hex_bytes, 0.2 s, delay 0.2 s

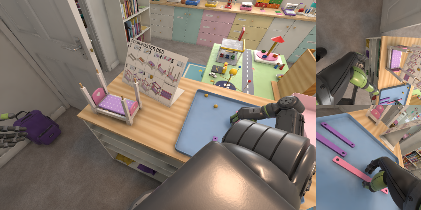R 423 590 359, 0 100 -1, -91 0 41, 29, tips 15 25 125, 24 69 125, 7 69 125, -10 41 66, -22 40 59. L -426 334 209, 82 40 41, 48 -87 -11, 96, tips 15 12 123, 21 -106 124, 4 -106 125, -13 -107 122, -28 -104 102. Base. Head -37 49. Camera 619, 0 76 65, 100 0 0

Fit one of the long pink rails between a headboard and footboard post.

80780782F800800800B20800800800800800800800800800800800800800800800800800800800800800000800800800800800800800800800800800800800800800800800800800800
